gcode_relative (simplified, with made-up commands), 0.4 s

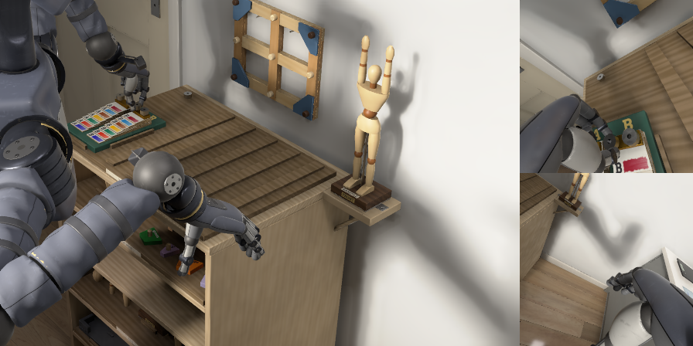R 341 -360 257, 0 0 -100, 94 34 0, 96, tips 15 -12 123, 21 106 124, 4 106 125, -13 107 122, -28 104 102. L 309 545 76, 0 0 -100, -70 -71 0, 7, tips 15 -30 124, 16 -60 125, 6 -44 69, -10 -40 61, -21 -40 55. Base. Camera 126 -1454 1109, 21 82 -53, 97 -23 4

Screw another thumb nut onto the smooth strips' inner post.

T2 G91 G1 X-0.4 Y-0.4 Z-0.5 A0.1 B-0.1 C-46.4 S0.0
T2 M100 (thumb) 0.0 -1.4 -0.3
T2 M100 (middle) 0.1 -0.2 -3.5
T2 M100 (ring) 0.1 -1.0 -3.2
T2 M100 (little) -0.7 -1.1 -2.8
